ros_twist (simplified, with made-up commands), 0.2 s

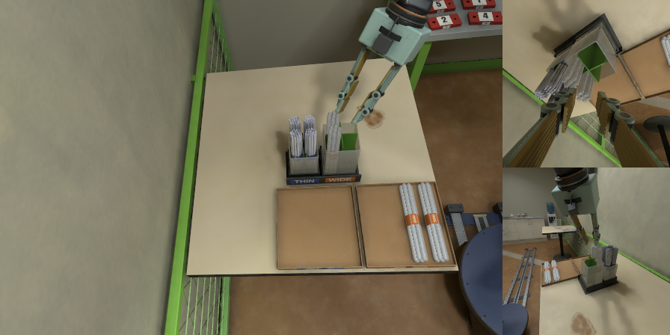R 713 -280 287, 42 33 -84, -74 67 -10, 39. Camera 856 323 1070, 13 -49 -86, -99 -2 -13

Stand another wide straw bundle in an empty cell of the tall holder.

twist: {linear: {x: -0.097, y: 0.145, z: -0.053}, angular: {x: -0.66, y: 0.07, z: 0.20}}
gripper: {position: 0.039}
